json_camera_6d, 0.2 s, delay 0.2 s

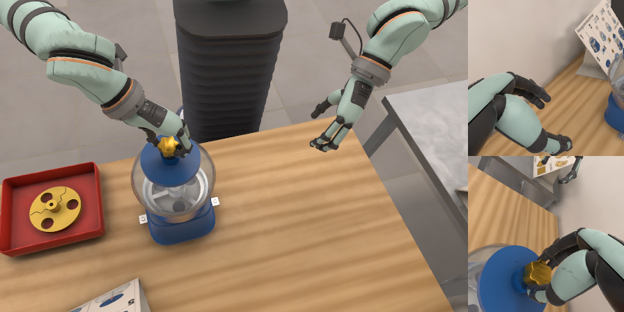R -116 -19 575, -9 49 86, 96 26 -5, 28, tips 11 18 104, 18 59 106, 3 58 105. L 152 -51 600, -49 40 77, 9 -86 50, 52, tips 13 -7 105, 18 -72 105, 4 -71 105. Camera 825, 8 -50 -86
{"right": {"position": [-0.116, -0.019, 0.575], "rotation": [0.250, -0.828, 0.501, 0.964, 0.263, -0.045], "gripper": 0.028, "thumb": [0.011, 0.018, 0.104], "index": [0.018, 0.059, 0.106], "middle": [0.003, 0.058, 0.105]}, "left": {"position": [0.152, -0.051, 0.600], "rotation": [-0.867, -0.318, -0.383, 0.093, -0.859, 0.503], "gripper": 0.052, "thumb": [0.013, -0.007, 0.105], "index": [0.018, -0.072, 0.105], "middle": [0.004, -0.071, 0.105]}}

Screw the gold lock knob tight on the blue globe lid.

{"right": {"position": [-0.116, -0.020, 0.575], "rotation": [0.905, -0.329, 0.270, 0.418, 0.805, -0.420], "gripper": 0.014, "thumb": [0.014, 0.033, 0.101], "index": [0.018, 0.048, 0.103], "middle": [0.003, 0.052, 0.103]}, "left": {"position": [0.152, -0.051, 0.600], "rotation": [-0.868, -0.318, -0.382, 0.093, -0.859, 0.503], "gripper": 0.053, "thumb": [0.013, -0.006, 0.104], "index": [0.018, -0.072, 0.105], "middle": [0.004, -0.071, 0.105]}}
